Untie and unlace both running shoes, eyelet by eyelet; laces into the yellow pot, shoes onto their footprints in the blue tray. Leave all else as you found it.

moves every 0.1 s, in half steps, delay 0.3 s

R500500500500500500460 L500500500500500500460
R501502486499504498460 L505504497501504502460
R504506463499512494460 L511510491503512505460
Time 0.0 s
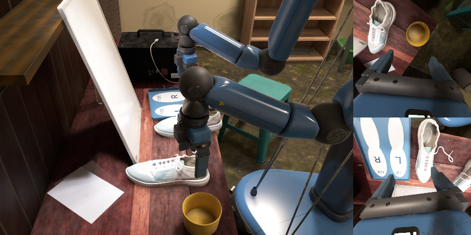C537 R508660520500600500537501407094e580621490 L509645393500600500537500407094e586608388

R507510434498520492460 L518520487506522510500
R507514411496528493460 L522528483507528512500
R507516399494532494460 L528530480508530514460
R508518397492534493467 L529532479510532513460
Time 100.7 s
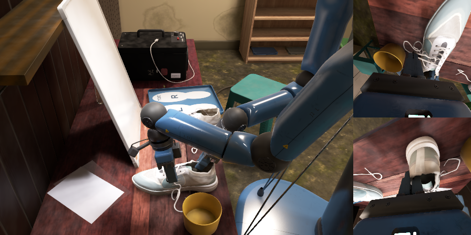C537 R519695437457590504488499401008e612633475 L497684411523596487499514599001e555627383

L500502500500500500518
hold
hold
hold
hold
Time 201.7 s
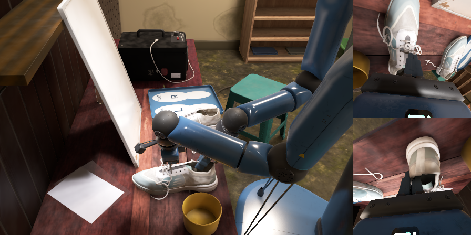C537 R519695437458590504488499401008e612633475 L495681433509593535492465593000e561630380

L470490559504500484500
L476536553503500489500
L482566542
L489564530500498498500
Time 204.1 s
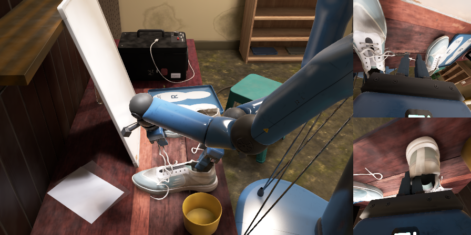C537 R519695437458590504488499401008e612633475 L491679451524589539485464592019e548624388

L539508426
L531508443500500498500
L523506459
L511504479
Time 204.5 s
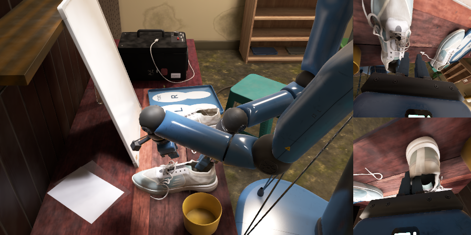C537 R519695437458590504488499401008e612633475 L500680433525589539485464592019e560629379

hold
L500500500
hold
L500502500500500500491
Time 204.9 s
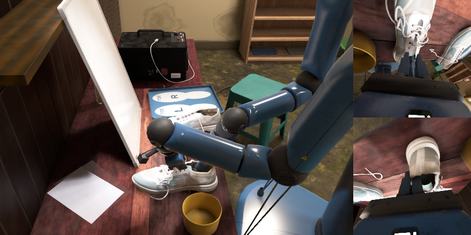C537 R519695437458590504488499401008e612633475 L504681426526589539485464592019e564631376

L498514500
L498530499
L494534500
L488530501
L481520499
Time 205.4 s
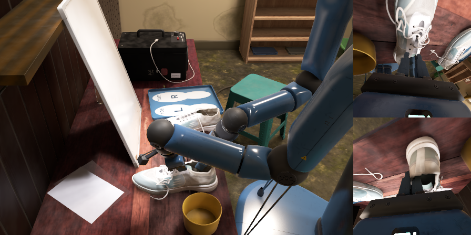C537 R519695437458590504488499401008e612633475 L504684426526589538485465592017e564631376

L477510498
L475506498
L475506500
L485506500
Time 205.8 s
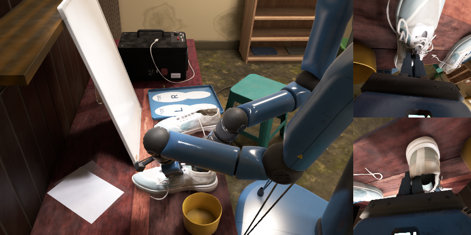C537 R519695437458590504488499401008e612633475 L500689426526588539484464592010e560630377

L494506500
hold
hold
hold
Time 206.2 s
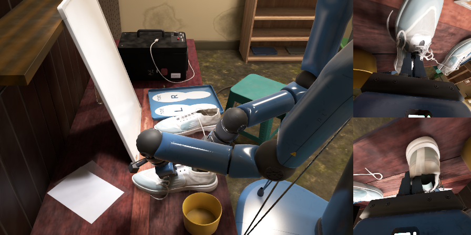C537 R519695437458590504488499401008e612633475 L497690425526589539485464592010e557628378

L500504500500500500495
L500504500500500500495
L500504500500500500495
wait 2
L500502502
hold
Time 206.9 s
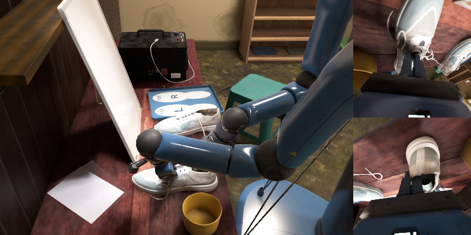C537 R519695437458590504488499401008e612633475 L497690425526589539485464592005e557628378

hold
hold
hold
hold
